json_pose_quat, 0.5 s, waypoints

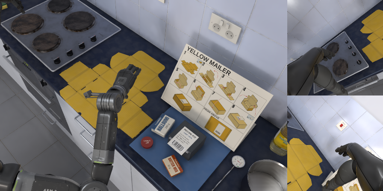R 615 -240 223, 53 12 -84, 74 42 53, 96, tips 15 -12 123, 21 106 124, 4 106 125, -13 107 122, -28 104 102. L 470 330 348, 0 0 -100, -100 0 0, 96, tips 15 12 123, 21 -106 124, 4 -106 125, -13 -107 122, -28 -104 102. Base. Camera 99 -774 1108, 46 40 -80, 67 -75 1
{"right": {"position": [0.615, -0.240, 0.223], "rotation": [0.204, 0.501, 0.818, 0.196], "gripper": 0.096, "thumb": [0.015, -0.012, 0.123], "index": [0.021, 0.106, 0.124], "middle": [0.004, 0.106, 0.125], "ring": [-0.013, 0.107, 0.122], "little": [-0.028, 0.104, 0.102]}, "left": {"position": [0.470, 0.330, 0.348], "rotation": [0.001, -0.707, 0.707, 0.002], "gripper": 0.096, "thumb": [0.015, 0.012, 0.123], "index": [0.021, -0.106, 0.124], "middle": [0.004, -0.106, 0.125], "ring": [-0.013, -0.107, 0.122], "little": [-0.028, -0.104, 0.102]}, "base": [0.000, 0.000, 0.000]}

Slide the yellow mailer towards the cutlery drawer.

{"right": {"position": [0.589, -0.270, 0.174], "rotation": [0.100, 0.543, 0.821, 0.148]}}
